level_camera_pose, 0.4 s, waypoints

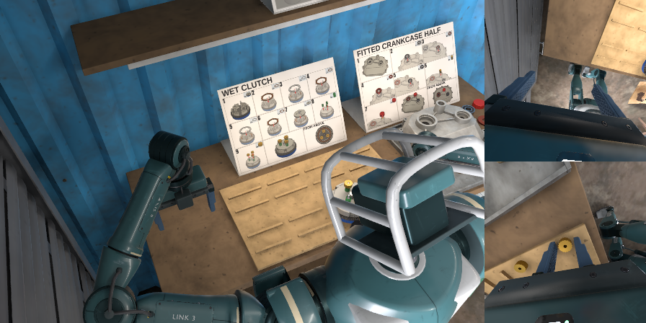R 464 1101 877, 0 100 0, 15 0 -99, 33. L -171 789 587, 1 100 1, 92 -1 39, 110. Base. Camera 1126, -4 73 69, 100 6 0
R616775469500600500515500401033 L457697397501600501592499539110 B500500500

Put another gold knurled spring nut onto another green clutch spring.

R616775469500600500515500401015
